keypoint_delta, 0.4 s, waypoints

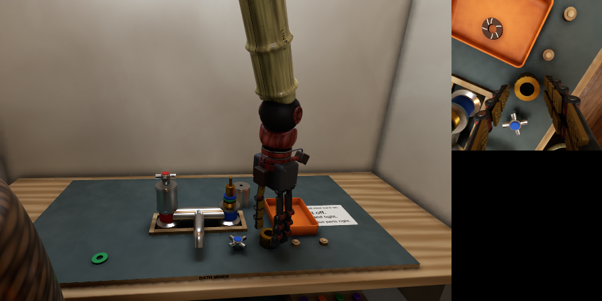R 112 392 548, 0 100 0, 56 0 -83, 58. Base. Camera 448, 1 34 94, 100 -3 0

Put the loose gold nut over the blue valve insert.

R500519501501501501501501501 B500500500
